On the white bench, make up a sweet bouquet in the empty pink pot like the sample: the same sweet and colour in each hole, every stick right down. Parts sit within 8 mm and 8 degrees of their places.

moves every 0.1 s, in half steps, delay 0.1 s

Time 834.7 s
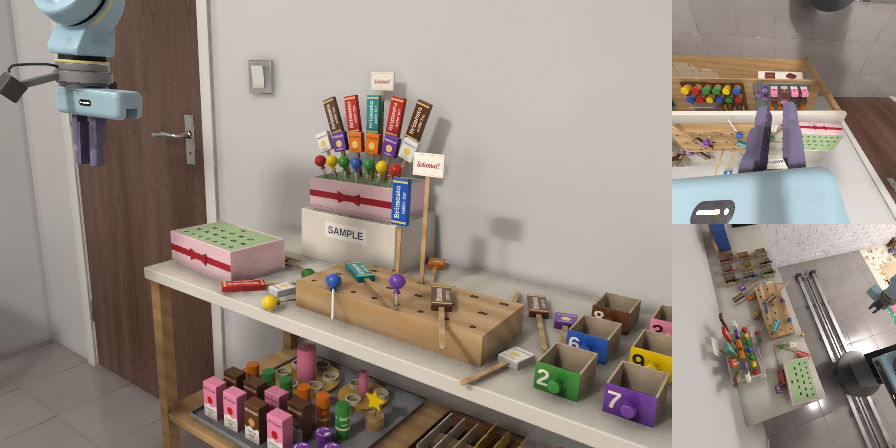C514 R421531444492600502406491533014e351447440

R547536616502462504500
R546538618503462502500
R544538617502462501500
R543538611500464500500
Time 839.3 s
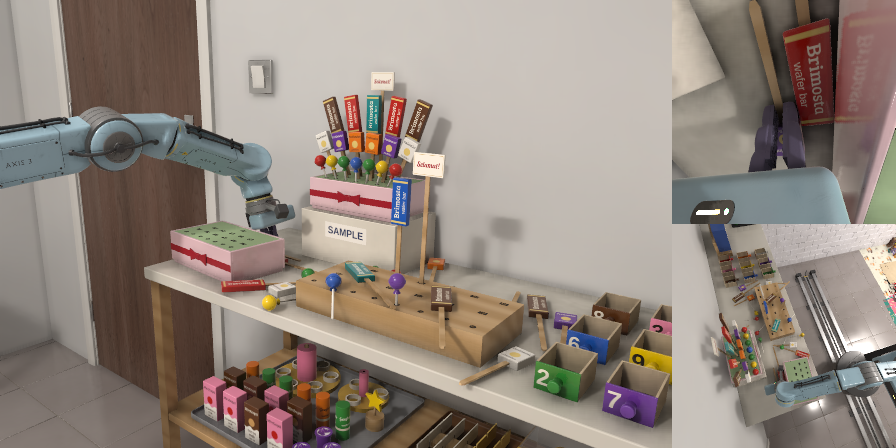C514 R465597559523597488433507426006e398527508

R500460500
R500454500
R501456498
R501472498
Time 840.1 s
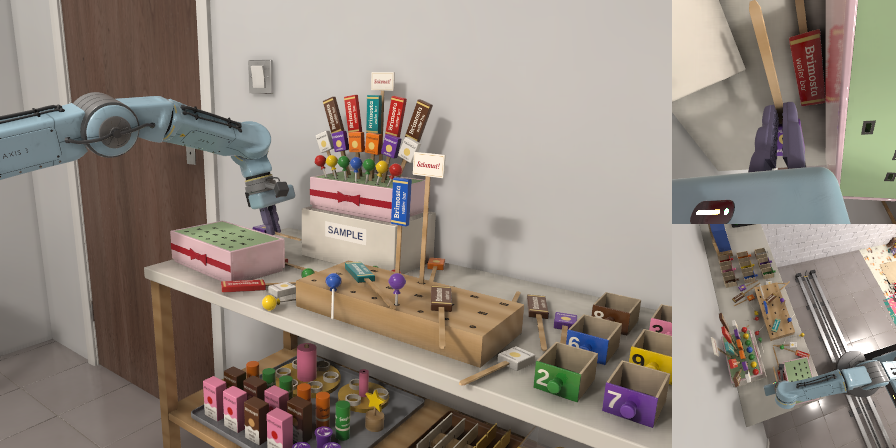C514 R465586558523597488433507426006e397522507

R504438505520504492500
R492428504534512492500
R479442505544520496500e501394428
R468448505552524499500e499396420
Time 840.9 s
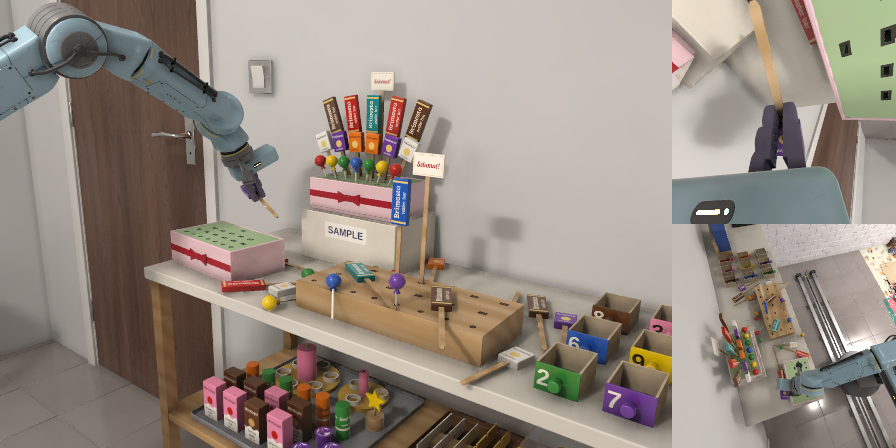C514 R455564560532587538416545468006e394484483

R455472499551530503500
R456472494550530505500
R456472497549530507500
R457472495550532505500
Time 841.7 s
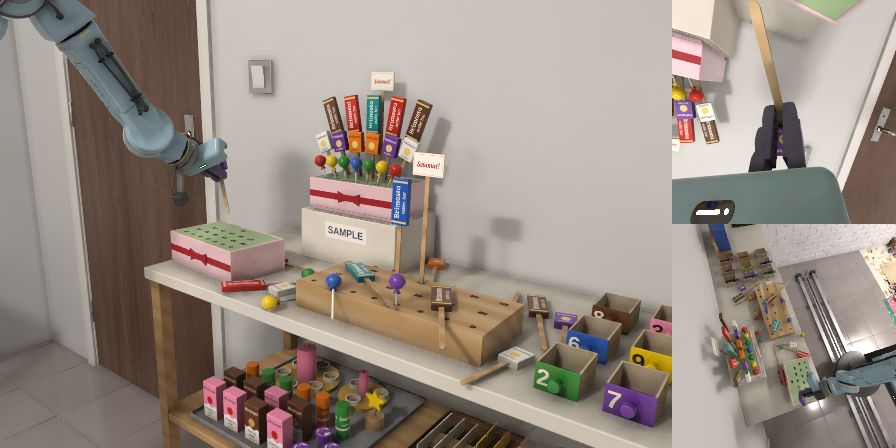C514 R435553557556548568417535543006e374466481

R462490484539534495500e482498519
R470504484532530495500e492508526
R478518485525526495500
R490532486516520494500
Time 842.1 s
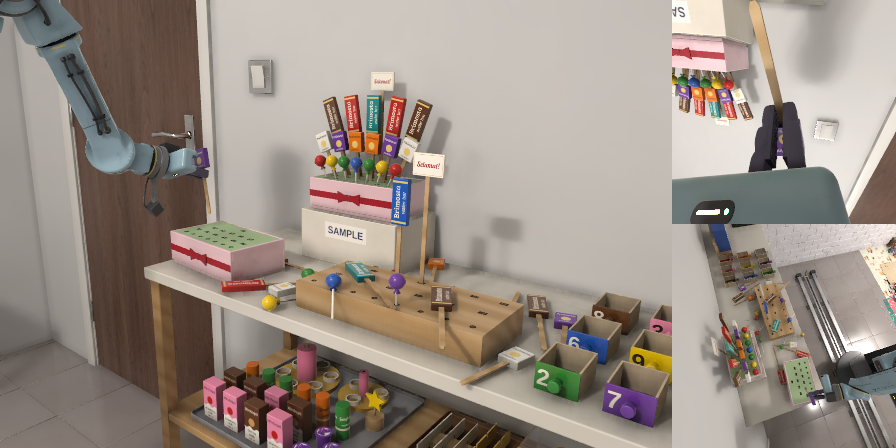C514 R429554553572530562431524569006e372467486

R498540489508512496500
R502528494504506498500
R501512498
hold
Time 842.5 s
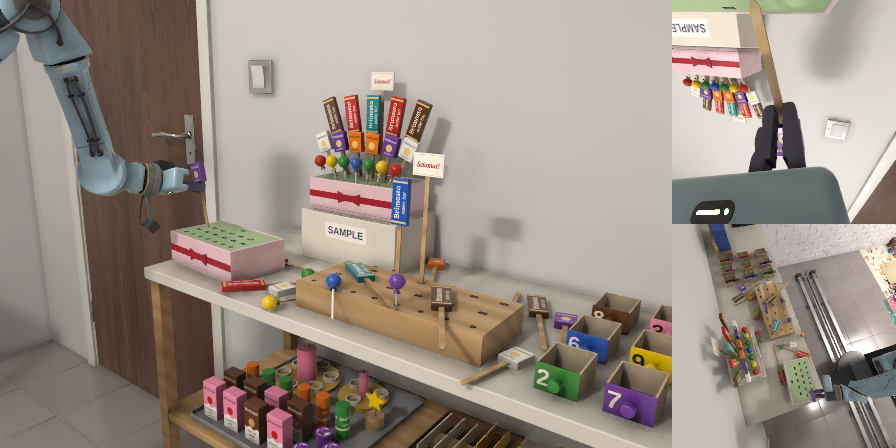C514 R428559551577526559436523574006e375472490

hold
R497504501
R496510499
R498516499
R502518497
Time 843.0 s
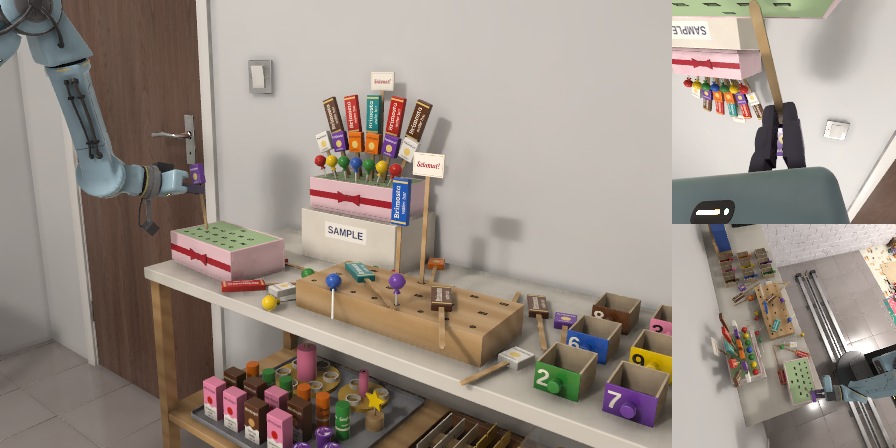C514 R428561551577526559436523573006e376473491

R505526496
R506534495
R506536495
R506534495
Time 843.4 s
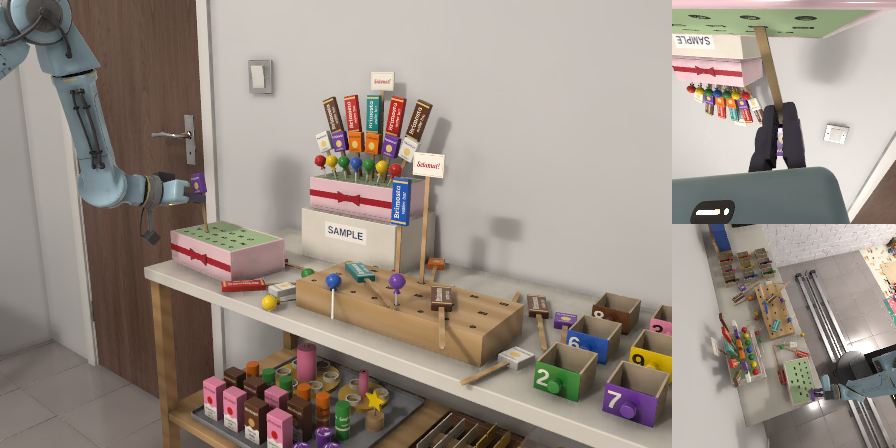C514 R429567550577526559436523573006e380478494

R503522495
R502512497
hold
hold
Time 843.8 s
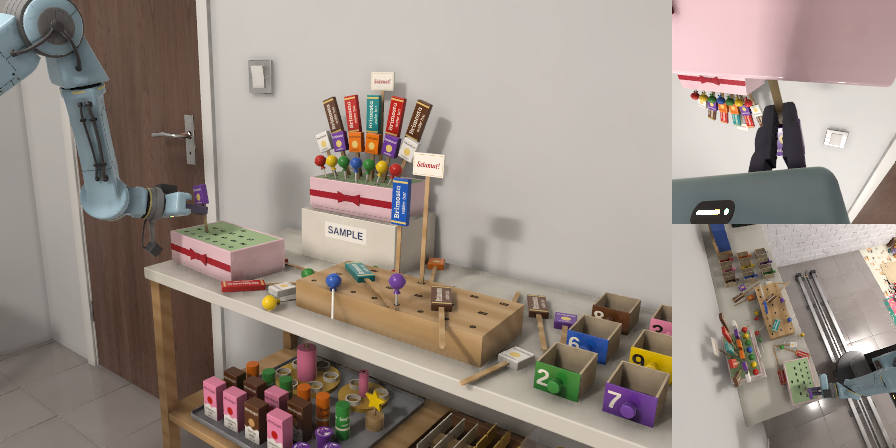C514 R429571549577526559436523573006e382481495

hold
R500500500500500500510
R500500500500500500506
hold
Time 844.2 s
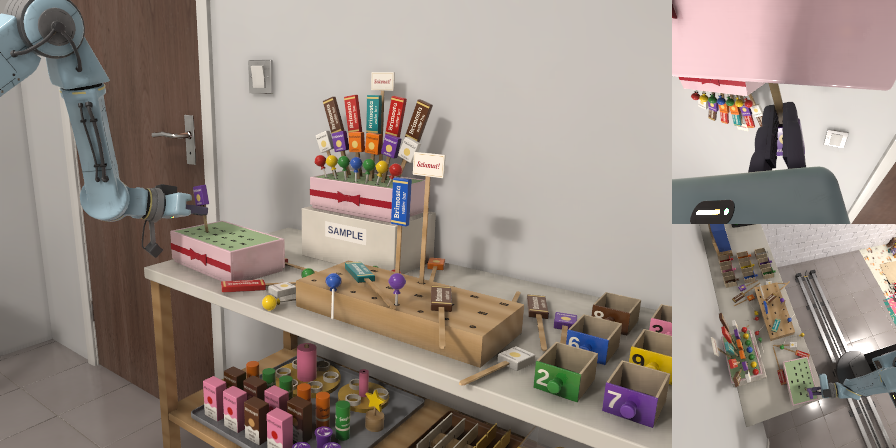C514 R429571549577526559436523573013e382481495

hold
R498500499
R490496493
R477492487
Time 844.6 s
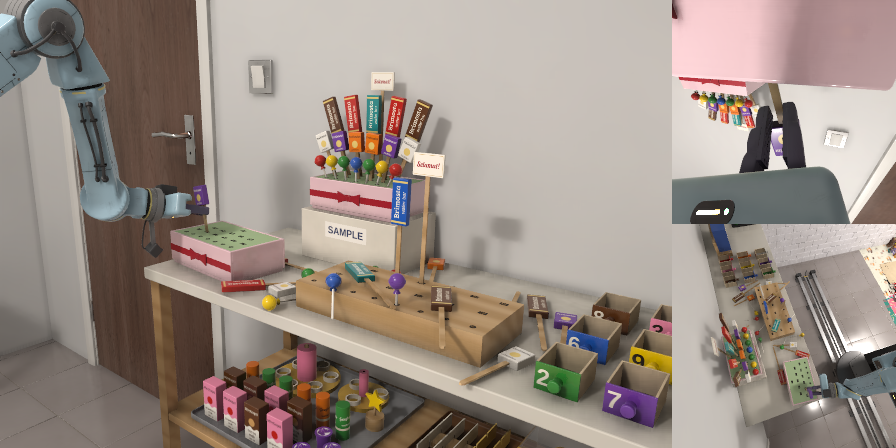C514 R429571549577526559436523574013e382480494

R465490476
R461486471498498499500
R466472475492486497500
R475462483487472494500
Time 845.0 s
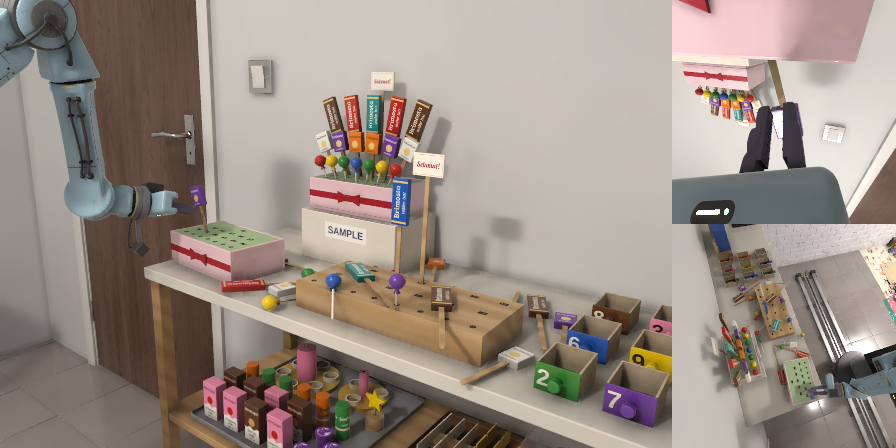C514 R422568544576526560435524572013e378475491

R488464489480460487500
R501476498477454480526
R509482504475454476500
R511486505476454474500
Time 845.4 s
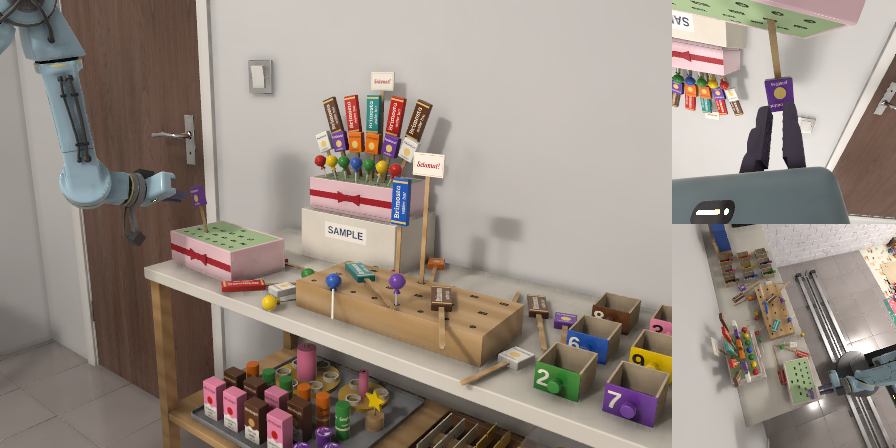C514 R420561543558528576421541545018e377468483

R511490505479458474500
R511494505481464478500
R508494503485472480500
R506496502488478485500
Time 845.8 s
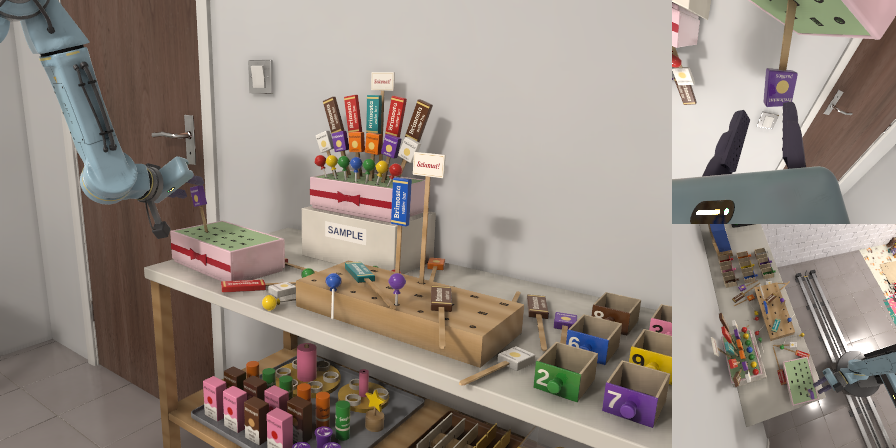C514 R422559544540532586422560514039e378468480

R504498501494488491500
hold
hold
hold
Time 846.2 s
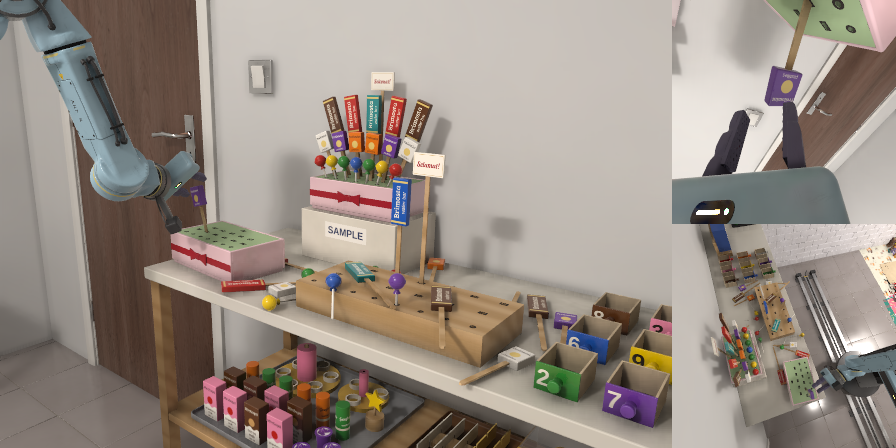C514 R423559544536533587425565506039e378468480

B500498500
B500493500
B500485500
B500476500
B500467500
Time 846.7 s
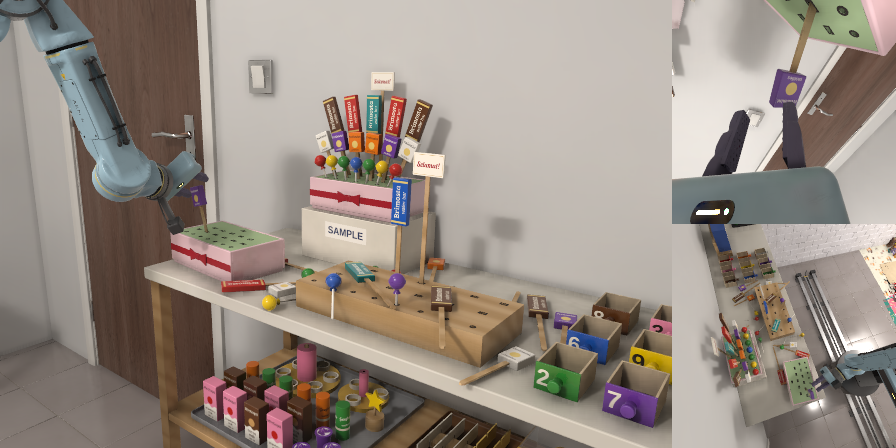C514 R426559541536533587424565506039e382468476

B499460500
B499454500
B500448500
B500443500
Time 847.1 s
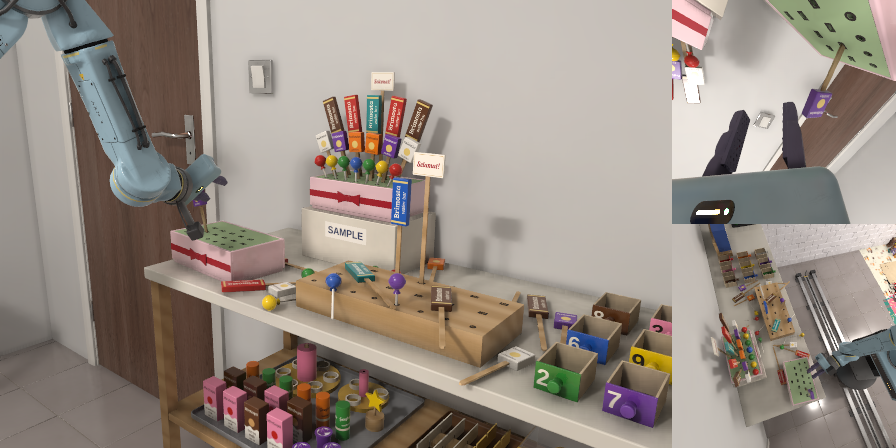C514 R440559530536533587424565506039e397468464

B500439500
B500435500
B499433500
B499432500
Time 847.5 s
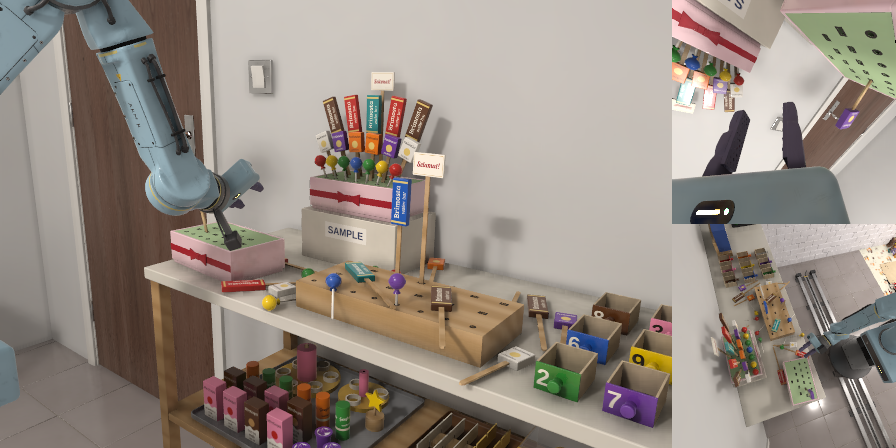C514 R462559513536533587424565506039e419468446

B500431500
B500433500
B499434500
B499436500
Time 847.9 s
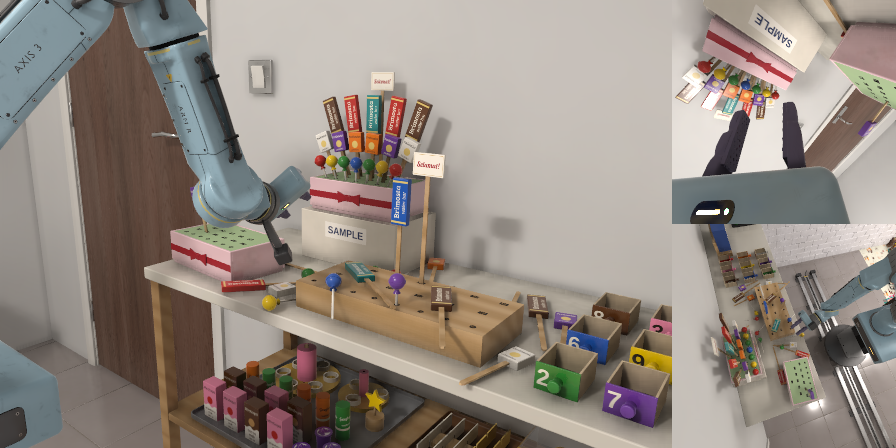C514 R484559494536533587424565506039e442468427

B500441500
B500445501
B499450500
B500456500
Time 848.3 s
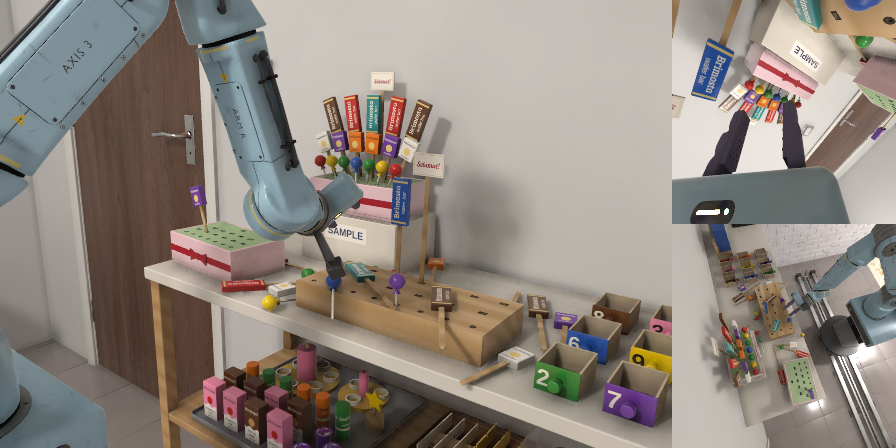C514 R504559478535533588424565506039e461468412

B500464500
B499471500
B500478500
B500487500
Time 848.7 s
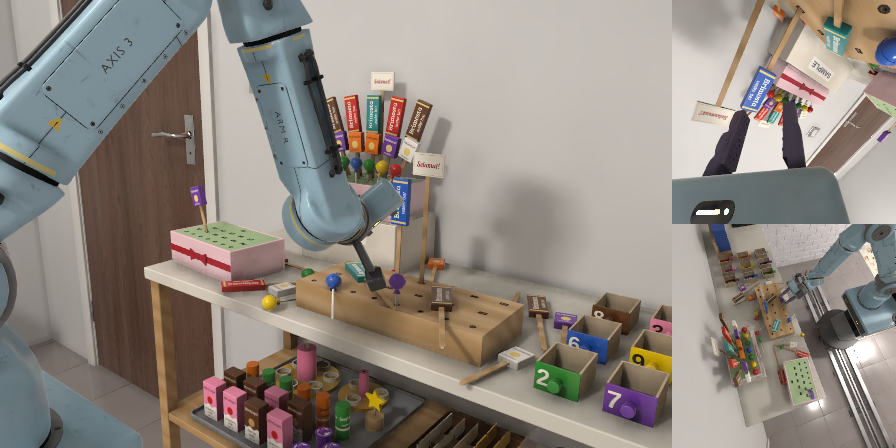C514 R516559468536533588424565506039e471468404

hold
hold
hold
hold
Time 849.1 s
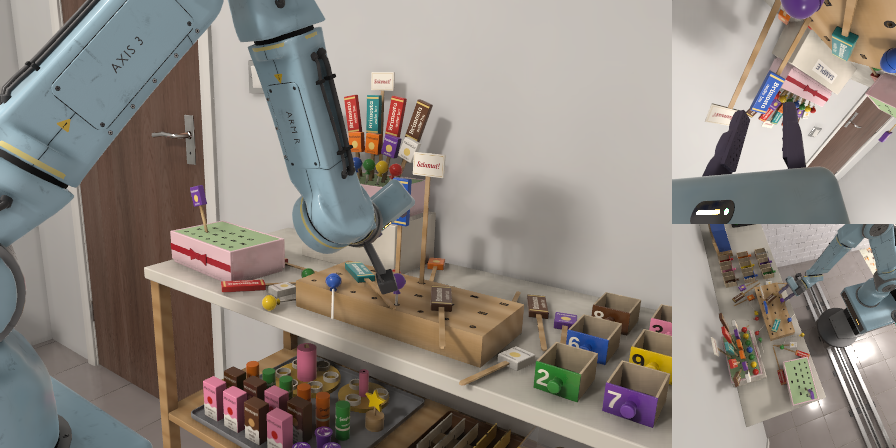C514 R517559467536533587424565506039e472468403

R500500500
hold
hold
R499500504492486490500
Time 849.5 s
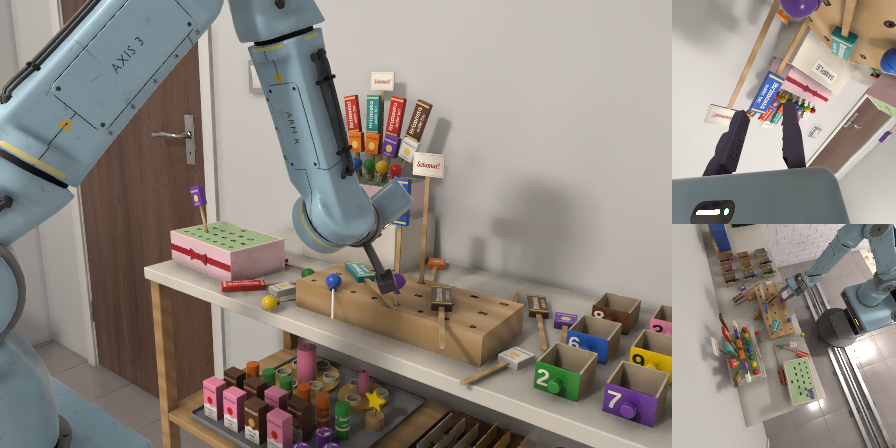C514 R517559467536533587424565506039e472468403

R499500509485472480500
R505500506480462472500
R514500500476456467500
R519502496475452462500
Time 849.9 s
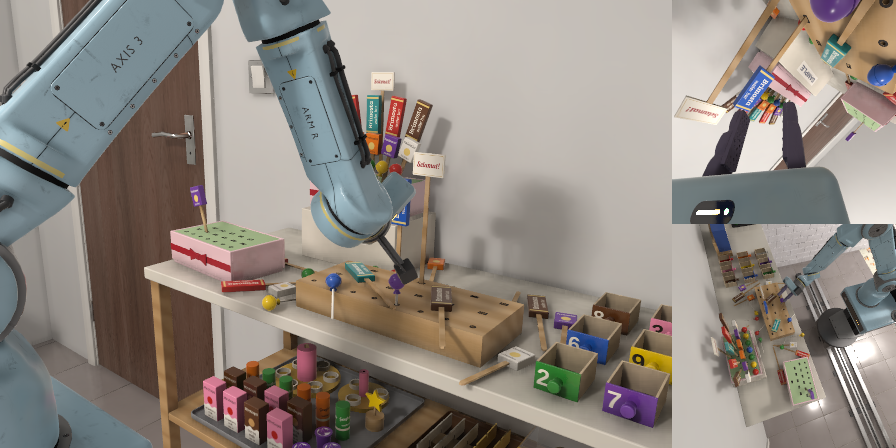C514 R519559469519540590441578478039e472468403

R518504498474452460500
R519506496474452460500
R521506495473450462500
R522506493473450462500
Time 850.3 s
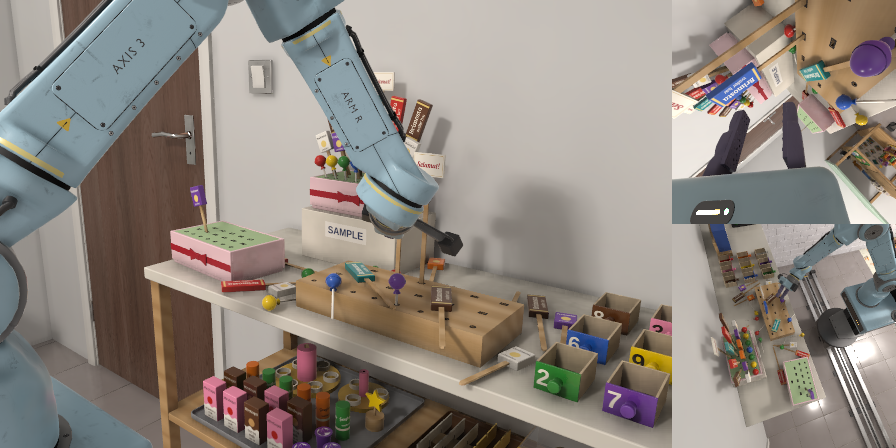C514 R523560468501554584479582447039e473470406

R524506492473450462500
R524508492471450464500
R526508491471450464500
R526508491471450464500
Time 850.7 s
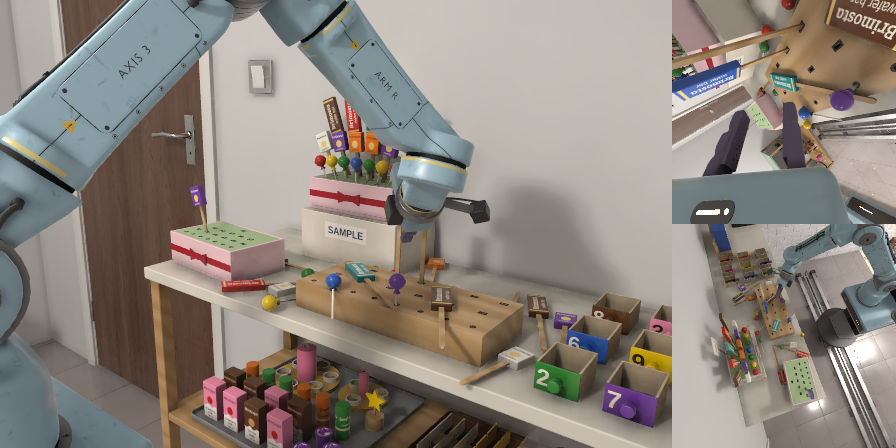C514 R528562466489572569525569432039e474473411

R528508490470450465500
R531510490469448467500
R532510488468448469500
R534510489467450470500
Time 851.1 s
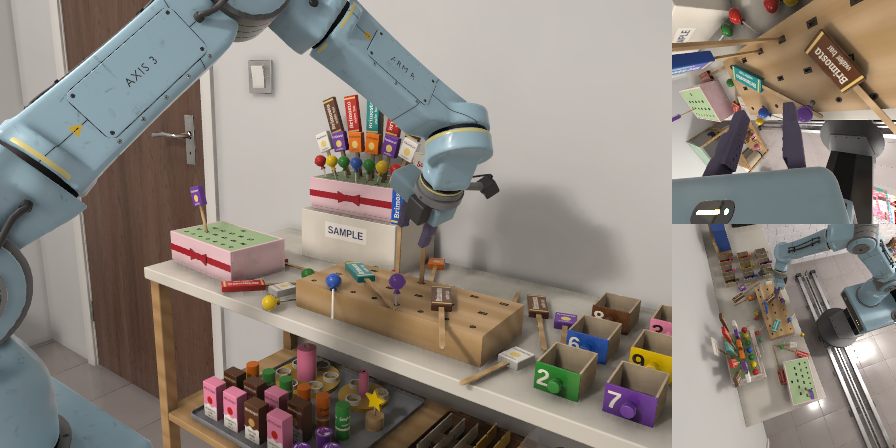C514 R535564463487588546566543438039e474478418

R534512492466448472500
R536516490466448472500
R536518490465450474500
R532524492467456478500
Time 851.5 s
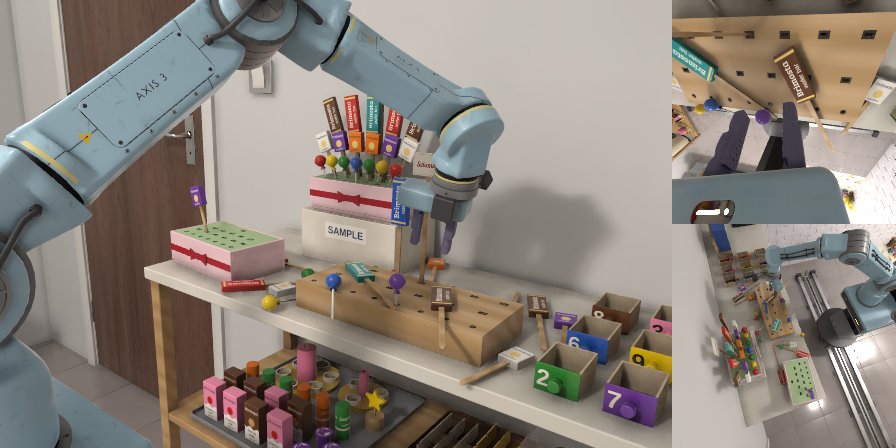C514 R543567461494598518592512462039e475486426

R526532494471462485500
R518540495480474491500
R511540498487486494500
R504526501492494497500
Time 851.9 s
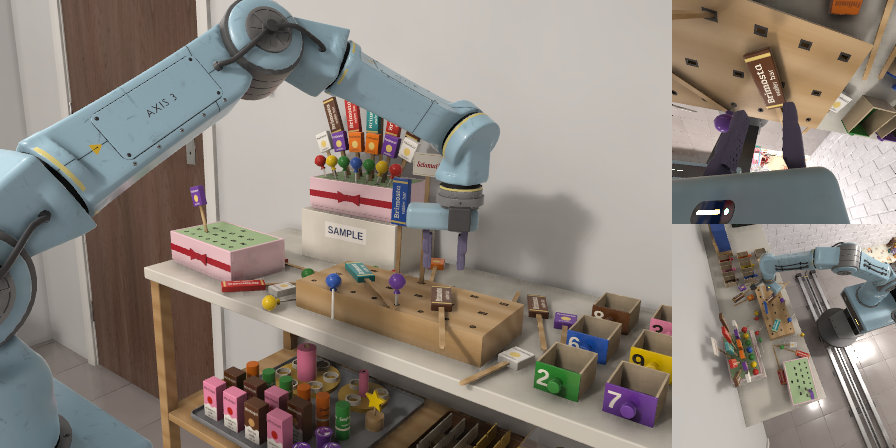C514 R547575460500600501598500481039e476494432

R501510503
R498502499500500500500
R498500499
hold
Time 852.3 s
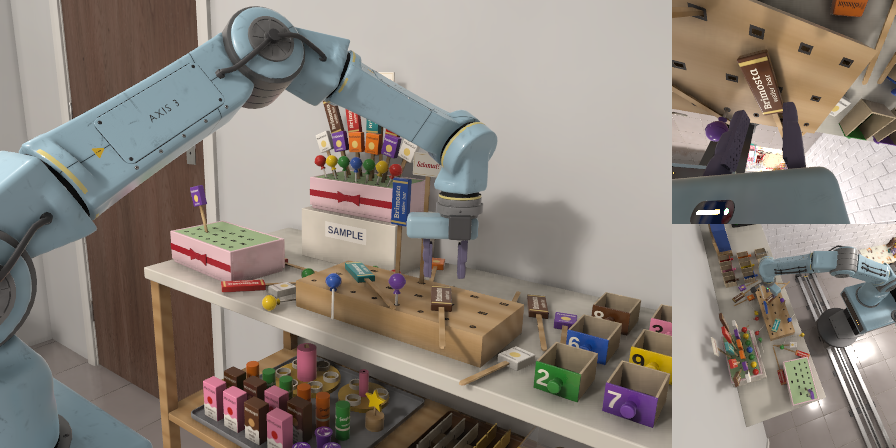C514 R547576460501600500598499482039e476495433

hold
R498506499501500503500
R494514498501500506500
R494530498
R497542501
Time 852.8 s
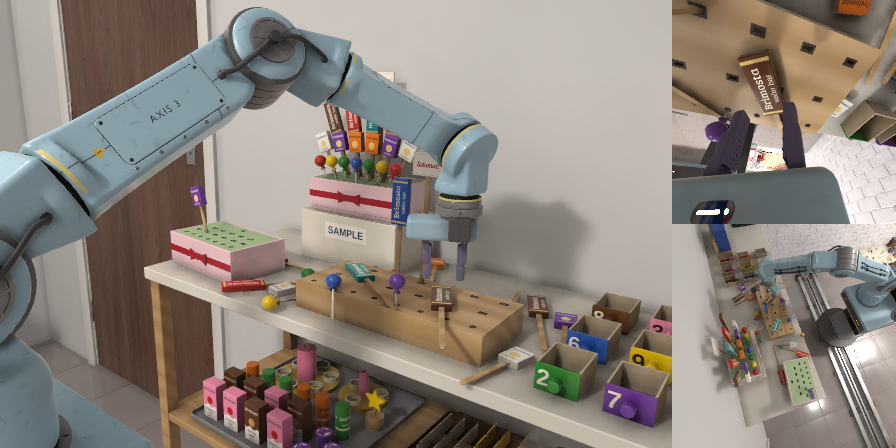C514 R546578460498600501598502482039e477497433

R500540500
R500532500
R500518500
R500508500
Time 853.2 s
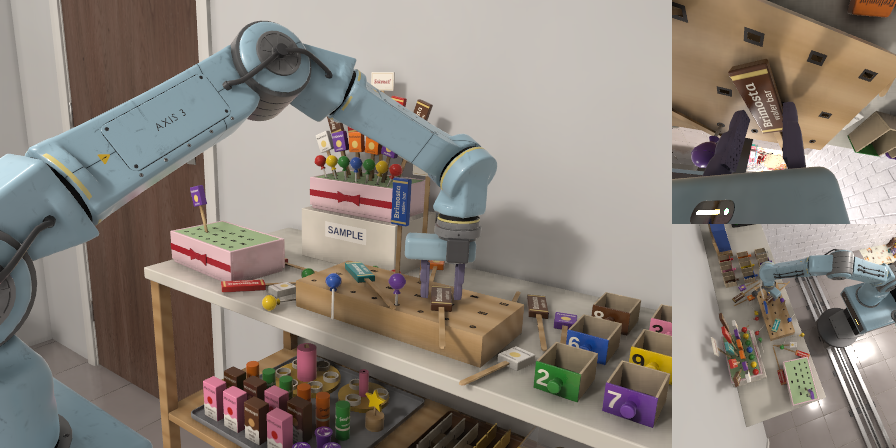C514 R546586460498600501598502482039e478500434

R500504500
hold
hold
R500498500500500500489
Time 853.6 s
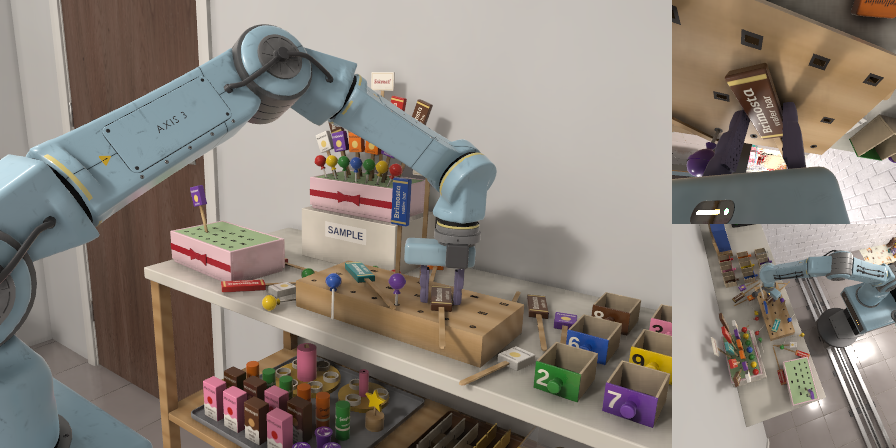C514 R546587460498600501598502482039e478500434

hold
hold
hold
hold
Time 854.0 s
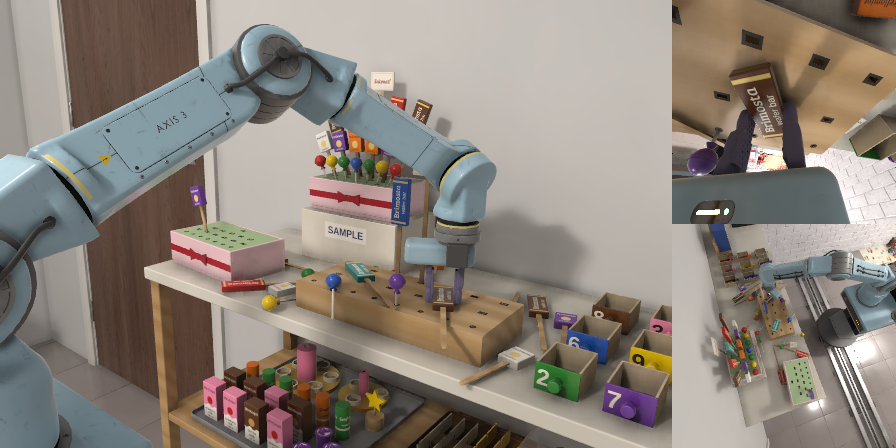C514 R546587460498600501598502482031e478500434

hold
R500500500500500500495
R500494500
R500484500
R500470500
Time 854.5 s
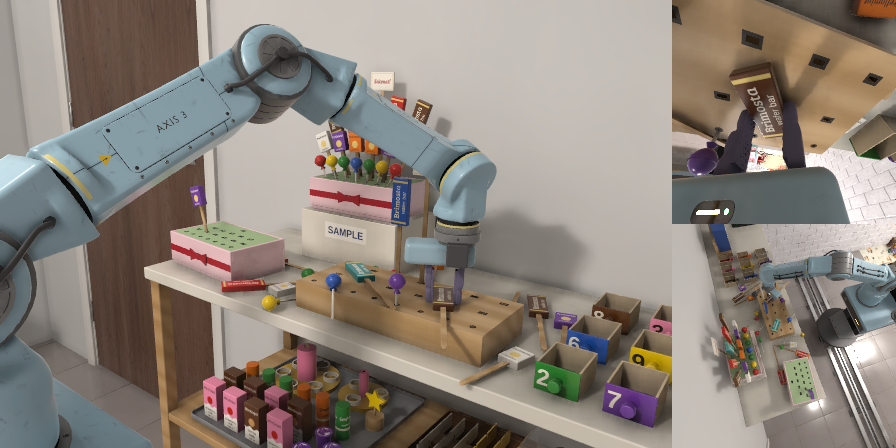C514 R546586460498600501598502482031e478500434

R500460500
R501454498
R501454498
R500470500
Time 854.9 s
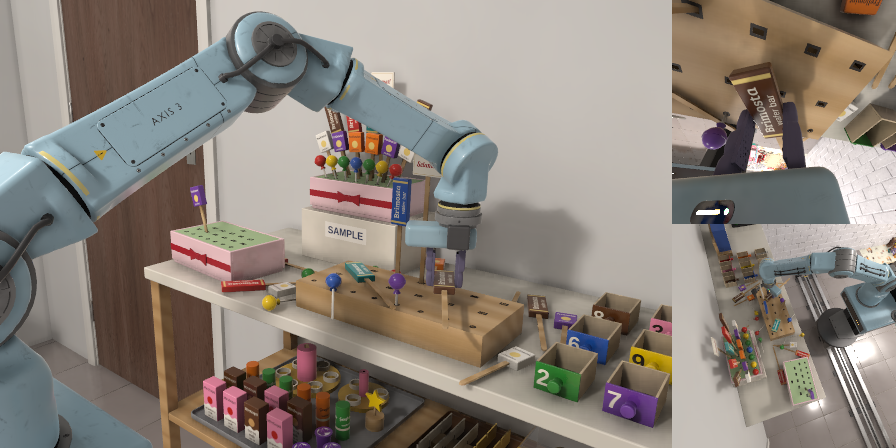C514 R546577460498600501598502482031e476495432

hold
hold
hold
R499474504501512503500
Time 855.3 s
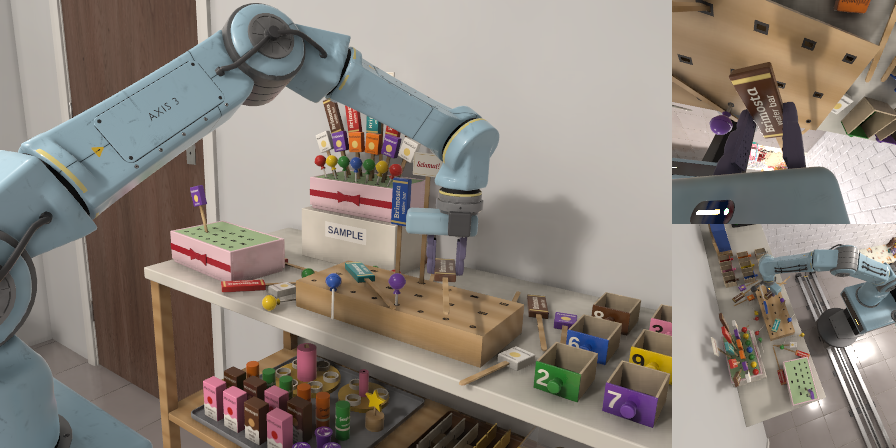C514 R546575460498600501598502482031e476495432

R494448508503528507500
R475444512505544513500
R455456516508558520500
R443468519508564527500
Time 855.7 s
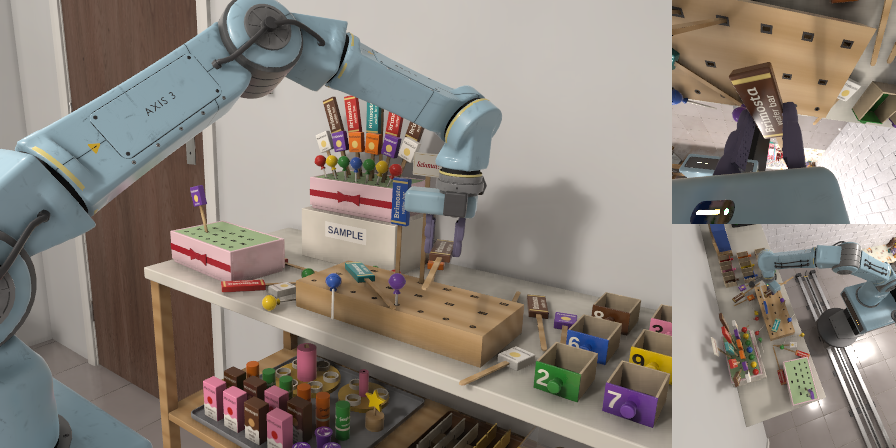C514 R543566462491600505590510458031e474490430

R439476522509564530500
R434482526508564534500
R431484530507562536500
R431486533506560538500
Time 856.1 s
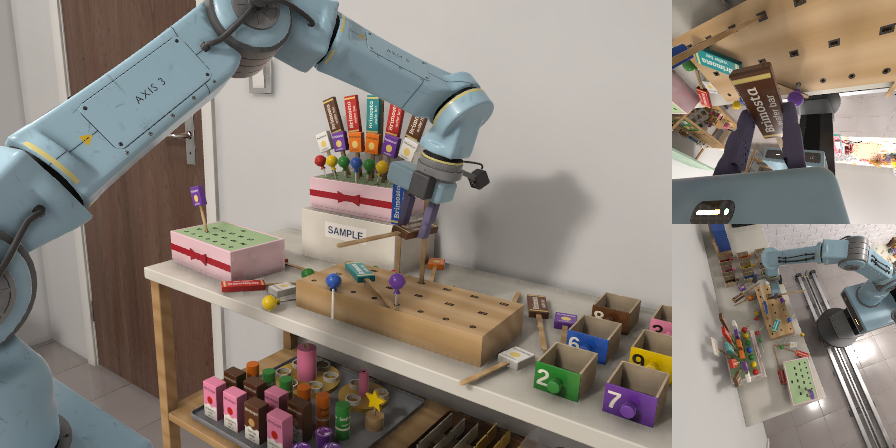C514 R529560467473595518557530423031e471484427

R432488536505560539500
R433488539504558541500
R430490542502558543500
R431488545501556544500
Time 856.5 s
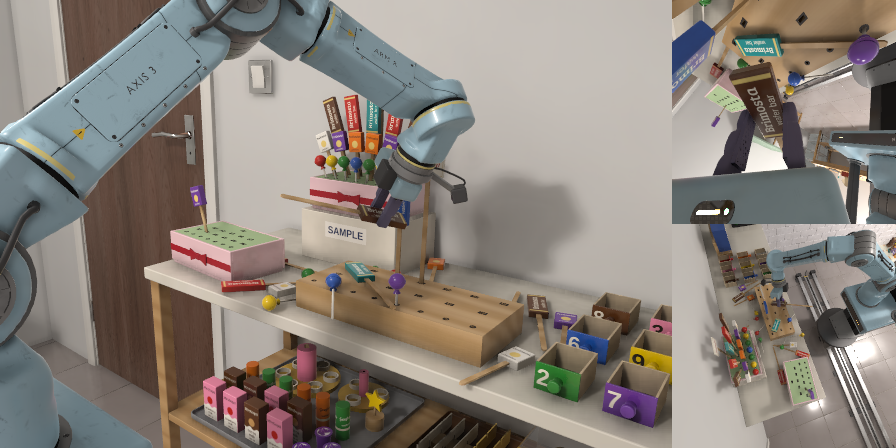C514 R514557475458584536507542410031e468480425

R430488547500554546500
R432486550499554548500
R432488550498552549500
R434486552497550551500
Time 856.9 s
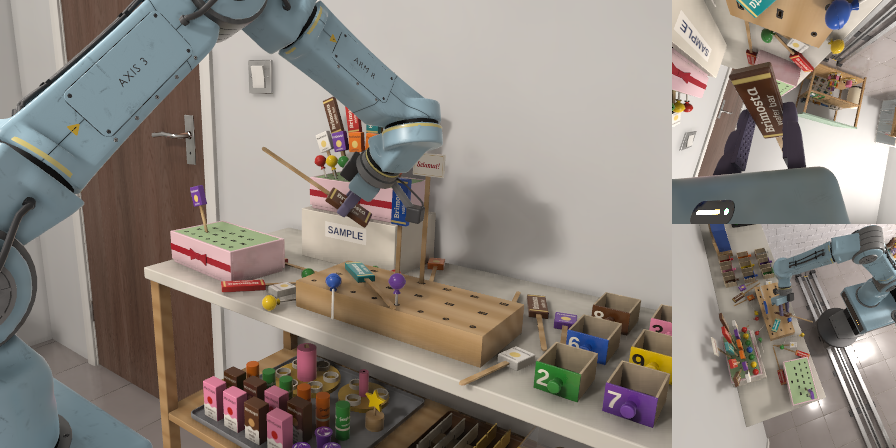C514 R497554487449565556452532419031e465476424

R434484554498550552500
R435482557498546552500
R435482557497546554500
R435482557496544555500
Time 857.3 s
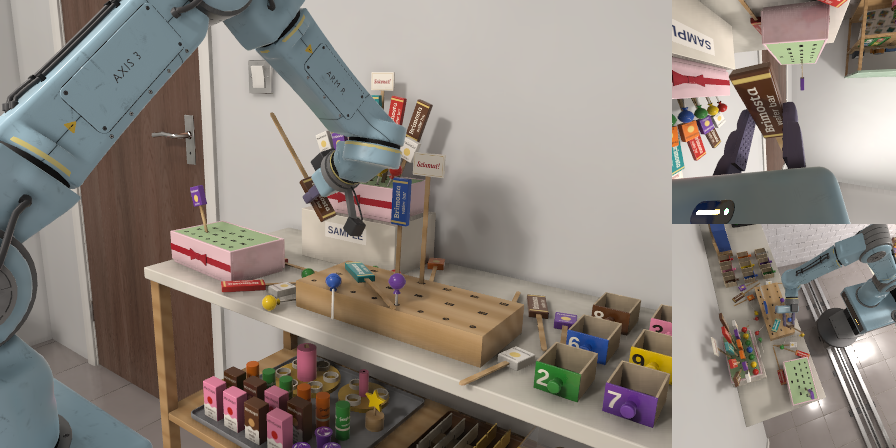C514 R484551498449549571421508439031e461473423

R435480560495542557500
R438478562495542557500
R440476561497542558500e474494509
R441476562498540559500
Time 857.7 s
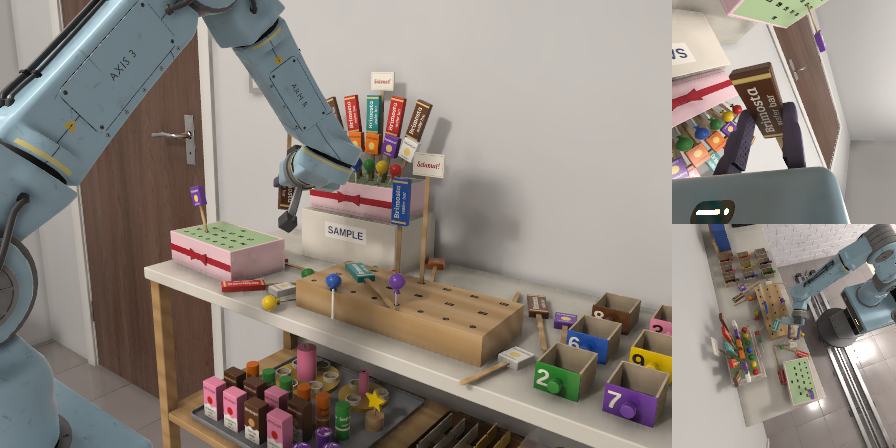C514 R471547511457531585411469467031e457471424

R442476564497538561500
R447476561498536559500
R448476559500534560500
R447476561502534564500
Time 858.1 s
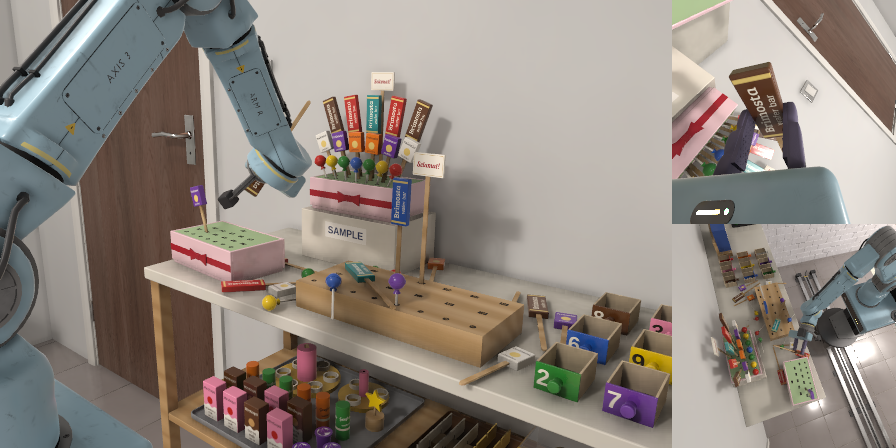C514 R458541524472517594429430491031e453471427

R451476561503534563500e473508525
R452474560505532564500e471510529
R453476558508530563500
R458478554511530563500
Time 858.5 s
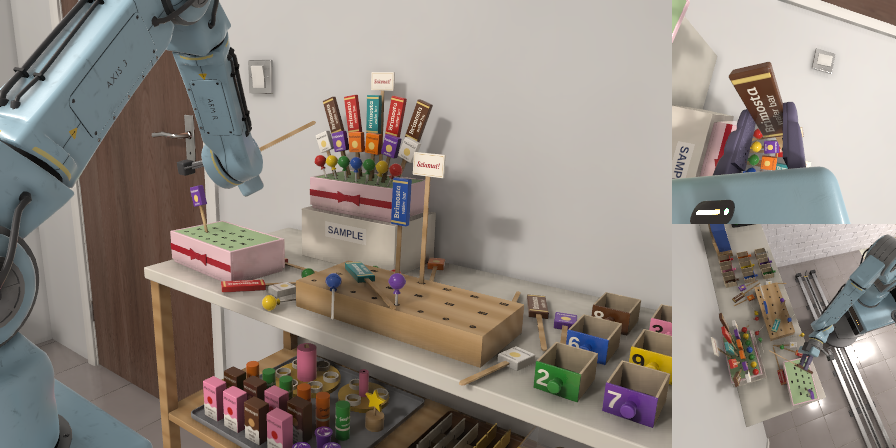C514 R448536538490505599469405502031e447474433

R460478552512530564500
R460480552514530565500
R464484550516530562500
R467486545519530561500e466532540
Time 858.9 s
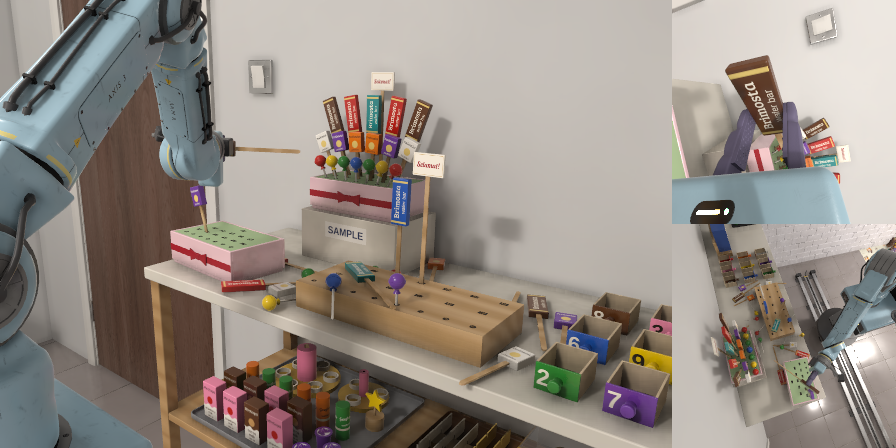C514 R438531550515495599521403492031e442479440

R466488542521532562500
R469492539523532559500
R471496536526532558500
R473502530526534558500
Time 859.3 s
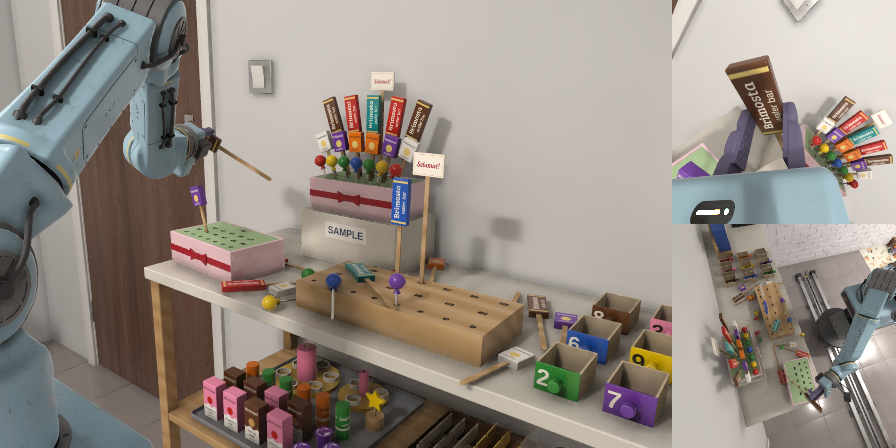C514 R432530558538492592554421471031e434489449

R476508525525534556500
R480516518524532550500
R485526512521528543500
R493534503516522530500
